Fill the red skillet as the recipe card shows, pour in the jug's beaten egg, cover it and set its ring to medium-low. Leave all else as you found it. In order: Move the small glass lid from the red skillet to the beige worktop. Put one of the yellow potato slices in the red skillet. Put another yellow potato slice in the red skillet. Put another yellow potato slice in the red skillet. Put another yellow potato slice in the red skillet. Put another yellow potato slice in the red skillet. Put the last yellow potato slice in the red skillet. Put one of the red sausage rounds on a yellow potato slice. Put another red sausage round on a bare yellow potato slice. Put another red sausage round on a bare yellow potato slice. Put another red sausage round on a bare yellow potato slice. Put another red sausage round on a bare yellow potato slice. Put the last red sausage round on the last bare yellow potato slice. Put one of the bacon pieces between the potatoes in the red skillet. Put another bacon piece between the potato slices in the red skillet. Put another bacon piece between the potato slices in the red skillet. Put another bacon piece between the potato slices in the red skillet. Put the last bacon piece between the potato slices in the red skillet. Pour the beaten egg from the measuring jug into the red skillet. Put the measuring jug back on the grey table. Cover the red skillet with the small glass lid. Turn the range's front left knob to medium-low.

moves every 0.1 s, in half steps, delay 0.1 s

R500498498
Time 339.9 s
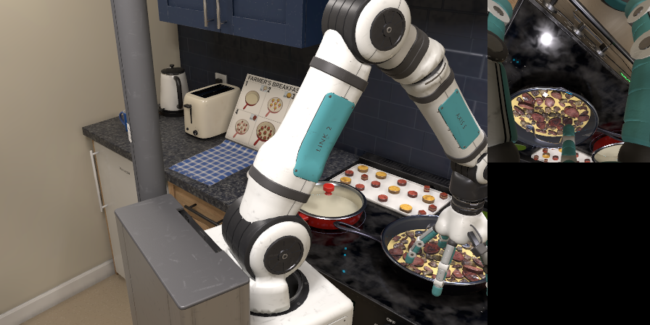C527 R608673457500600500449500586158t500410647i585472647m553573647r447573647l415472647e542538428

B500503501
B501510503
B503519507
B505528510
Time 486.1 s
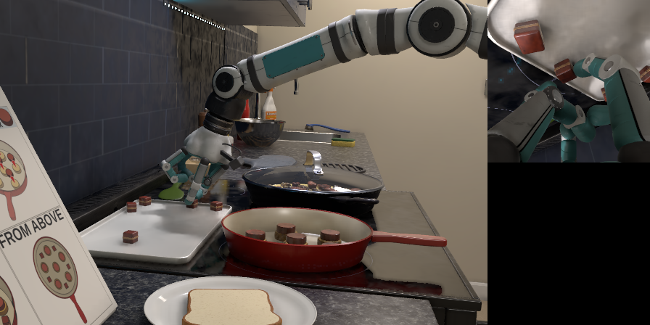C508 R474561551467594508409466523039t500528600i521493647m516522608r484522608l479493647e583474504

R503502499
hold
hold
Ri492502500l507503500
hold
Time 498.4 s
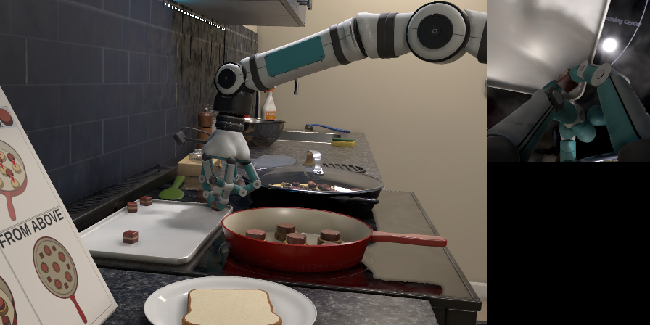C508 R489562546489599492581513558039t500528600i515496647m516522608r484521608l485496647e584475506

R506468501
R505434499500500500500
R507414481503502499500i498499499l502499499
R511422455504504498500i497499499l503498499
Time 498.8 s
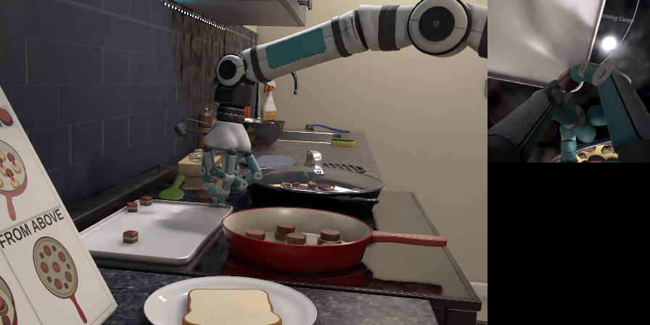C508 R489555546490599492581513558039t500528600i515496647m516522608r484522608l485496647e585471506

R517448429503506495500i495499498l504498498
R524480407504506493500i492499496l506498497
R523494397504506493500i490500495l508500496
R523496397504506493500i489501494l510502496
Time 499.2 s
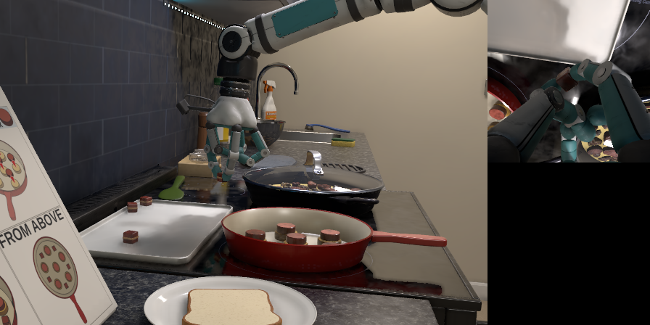C508 R493544529493600496584508554039t500528600i515495647m516522608r484522608l484493647e589450494

R524498398502506492500
R524498398502506492500
R523496400504506493500
R523496400504506493500
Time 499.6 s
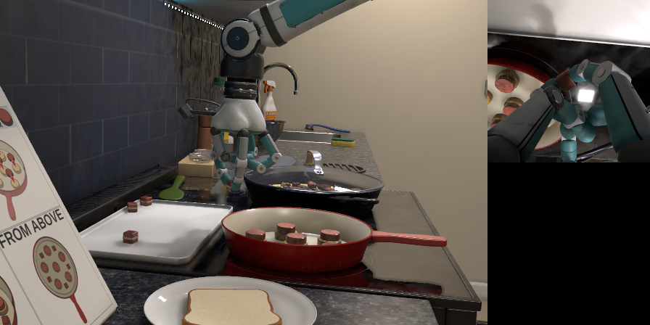C508 R498544506498600499586502550039t500528600i514495647m516522608r484522608l484494648e591441482

R523498400501506494500
R523500400501506494500
R522500406501506494500
R520504416501506494500
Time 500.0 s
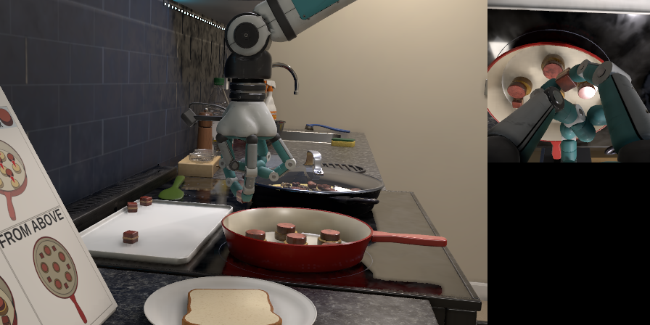C508 R503544483503600502589497546039t500528600i514495647m516522608r484522608l484494648e593436472

R517518438
R512532461501502498500
R506524483
R503506495498500499500
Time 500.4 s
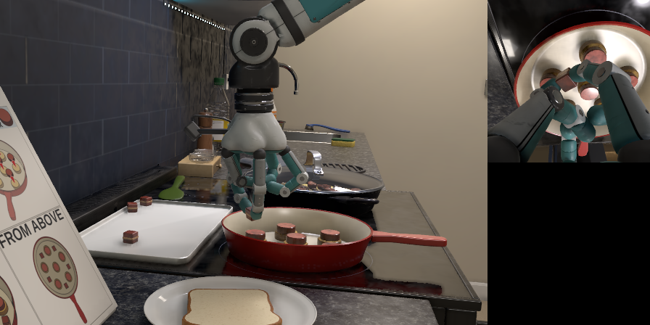C508 R506549471505600503590494544039t500528600i514495647m516522608r484522608l484494648e592437467

R503498502
hold
hold
hold
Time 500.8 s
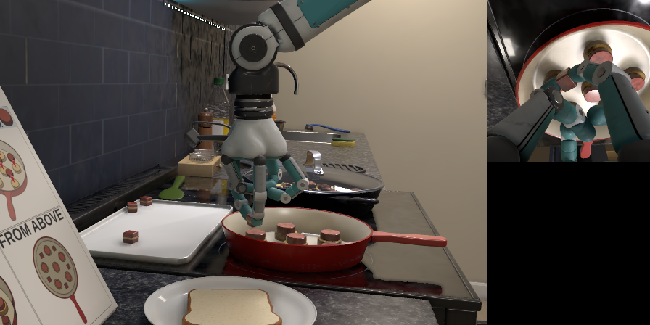C508 R506550471506600503590494544039t500528600i514495647m516522608r484522608l484494648e592437467

hold
R502498504
hold
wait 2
R500516500
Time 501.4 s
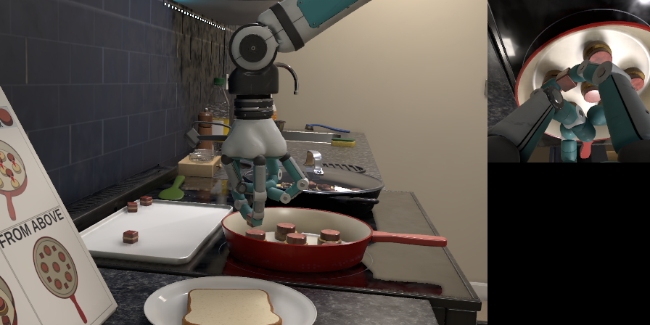C508 R506550471506600503590494544039t500528600i514495647m516522608r484522608l484494648e592437468

R498534499
R498540499501500498500
R499534502
R502528501
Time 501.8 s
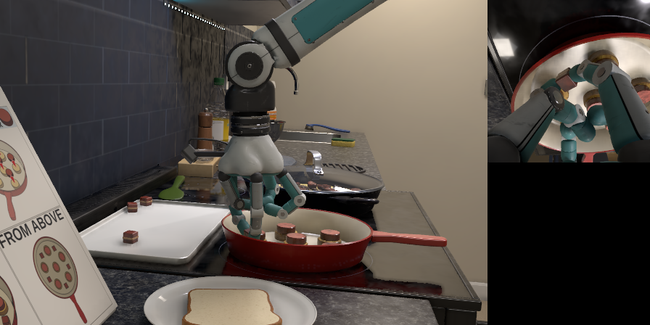C508 R505558471507600503590492544039t500528600i514495647m516522608r484522608l484494648e588442467

R503520502
R503510502
hold
hold
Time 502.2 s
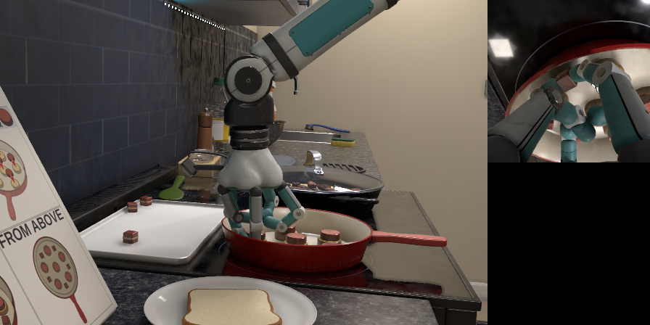C508 R505561471507600503590493544039t500528600i514495647m516522608r484522608l484494648e587443467

Ri507498500l495498500
Rl493498500
Ri507498500l493498500
Ri506498500l495499500
Ri502499500l499500499
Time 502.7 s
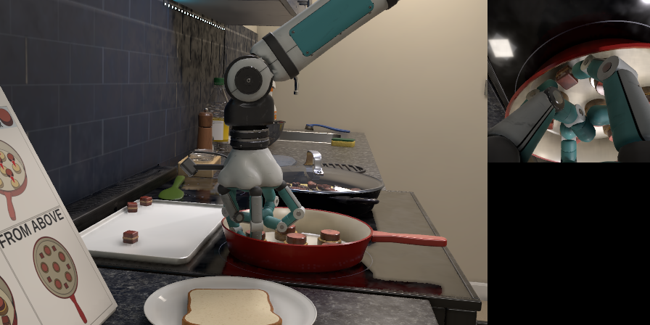C508 R505561471507600503590493544039t500528600i521493646m516522608r484522608l478492648e587443467

Rl501501499
Ri499500500
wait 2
R502466501
R500434504501498503500
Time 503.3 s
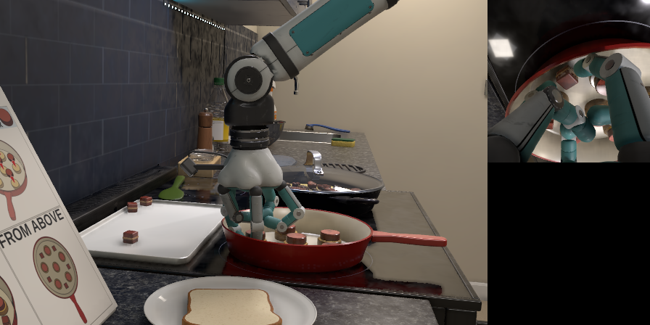C508 R505560471507600503590492544039t500528600i522493646m516522608r484522608l478493647e588442467

R490424524499478506500
R477434549496456507500
R461460568494446506500
R456488576494442506500
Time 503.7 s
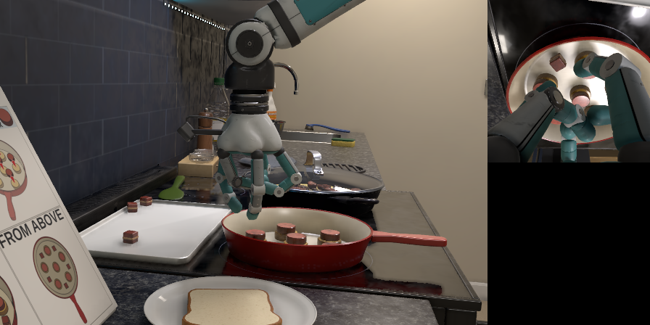C508 R501545478502600502578497563039t500528600i522493646m516522608r484522608l478493647e591439472

R455500578495440504500
R455498574496440502500
R458498570499440502500
R459500568502440501500
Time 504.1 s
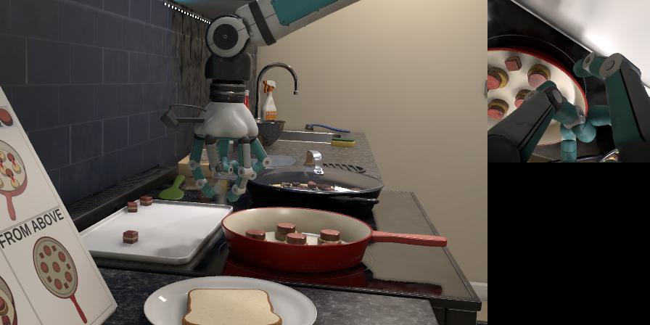C508 R490545494500600499542501591039t500528600i522493646m516522608r484522608l478493647e585450480

R460500567507442500500
R462500563512442500500
R462498559516442500500
R462498559520444502500
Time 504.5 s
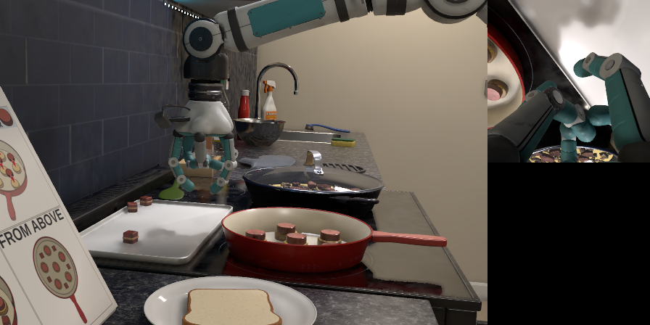C508 R481545509500600505498495600039t500528600i522493646m516522608r484522608l479493647e579466484

R464498555522444506500
R467498555524446507500
R467496555526448511500
R469500556527448517500
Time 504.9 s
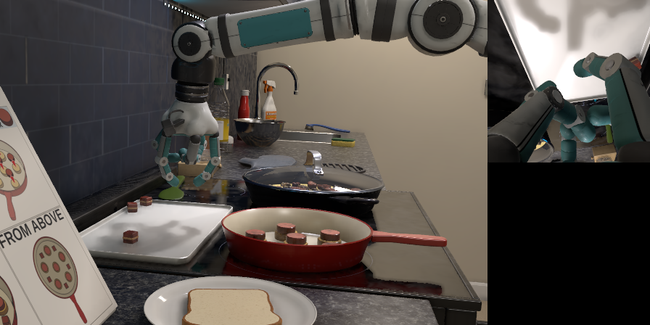C508 R472545522491598520458478588039t500528600i522493646m516522608r484522608l479493647e577473486

R469500556527450521500
R470504557526450523500
R469510559524452526500
R469518559522454530500
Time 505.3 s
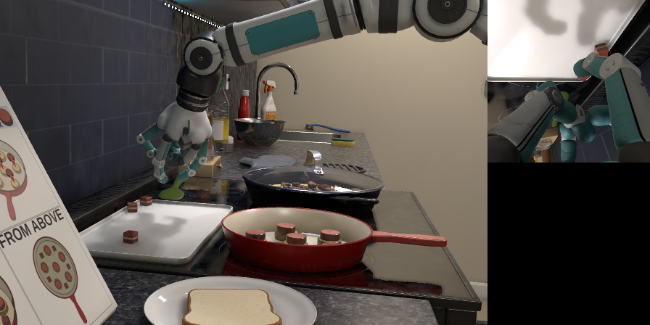C508 R464546534467589530433455559039t500528600i522493646m516522608r484522608l479493647e581464490

R473524556517458529500
R477526549513464524500
R489516530507480516500
hold
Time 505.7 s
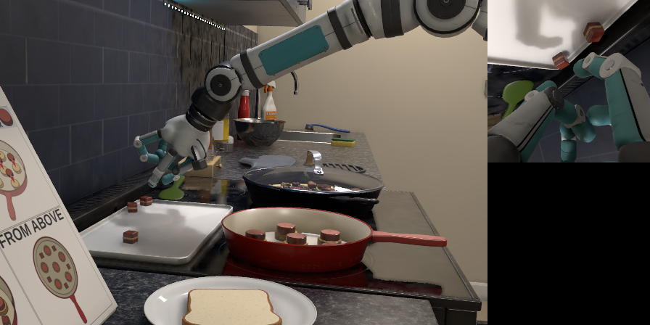C508 R457551546443577527430437532039t500528600i522493646m516522608r484522608l479493647e582466496

hold
hold
hold
hold
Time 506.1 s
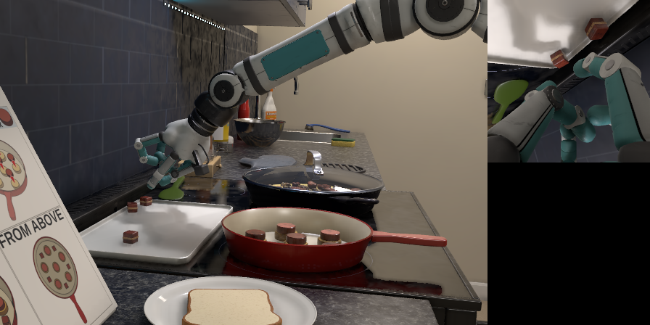C508 R456551546441576527431435532039t500528600i522493646m516522608r484522608l479493647e582465496

hold
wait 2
R489506510
R474514519
R472522523
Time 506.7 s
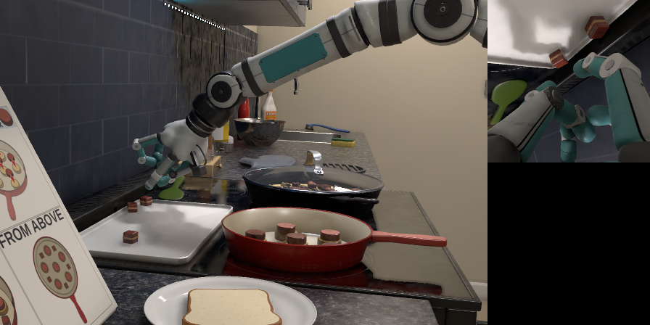C508 R454553548442577527430436532039t500528600i522493646m516522608r484522608l479493647e581472497

R477522519
R488522512
R494524506
R499522502
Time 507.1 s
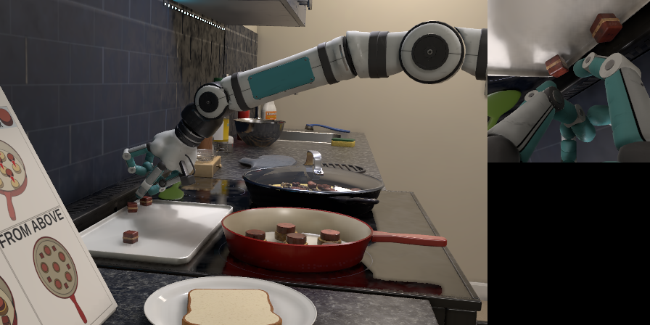C508 R449559551442577527430436532039t500528600i522493646m516522608r484522608l479493647e579487498

R503518499500498500500
R503508499
hold
hold
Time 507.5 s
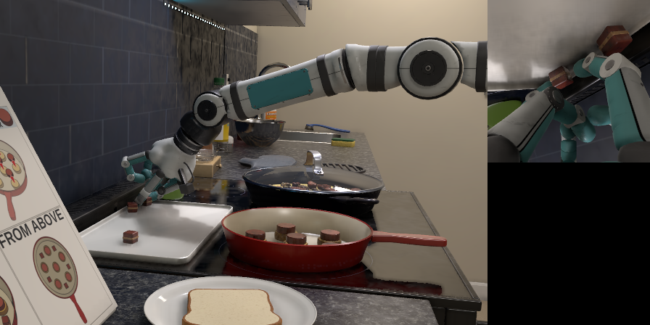C508 R449562551441577526430436531039t500528600i522493646m516522608r484522608l480494646e579491498

Rl498498501
Ri493503500l500499501
Rl508501500
Ri493503500
Ri496501500l508501500
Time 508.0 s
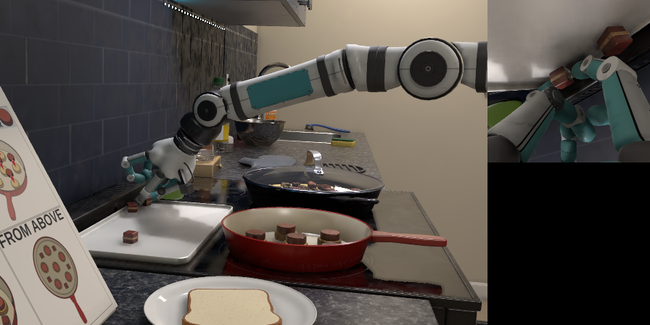C508 R449562551442577526430436531039t500528600i517495647m516522608r484522608l483494647e579491498

Ri495501500l508502499
Ri492501499l509503498
Ri490501497l510504495
Ri487500494
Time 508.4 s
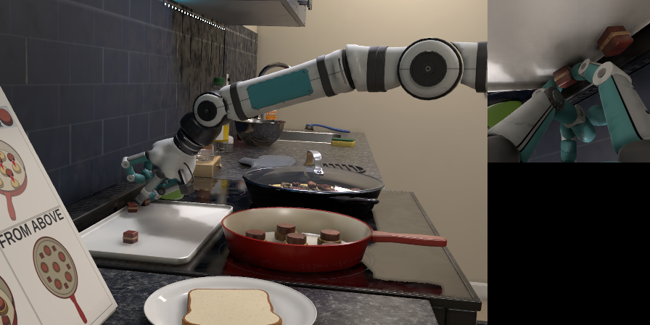C508 R449562551441577526430436531039t500528600i516496649m516522608r484522608l486496649e579491498

Ri487499493l506501496
Ri489498494l503497497
hold
hold
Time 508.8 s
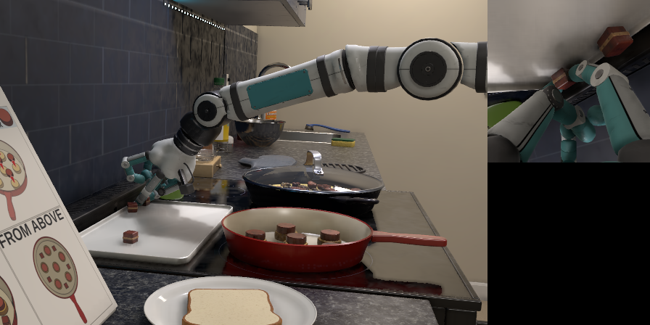C508 R449562551441577526430436531039t500528600i512494647m516522608r484522608l482496649e579491498

hold
hold
R505496499
hold
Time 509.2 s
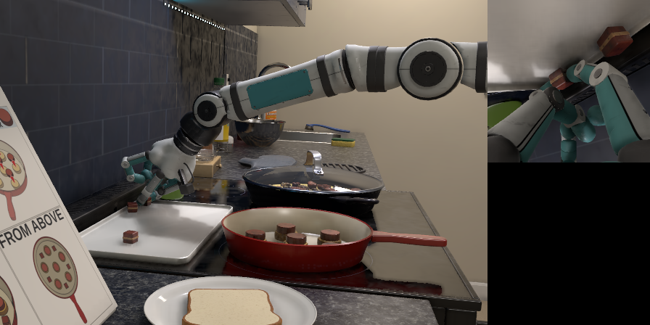C508 R449562551441577526430436531039t500528600i512494646m516522608r484522608l482495648e579490498

hold
hold
R503462499
R507428497499500497500
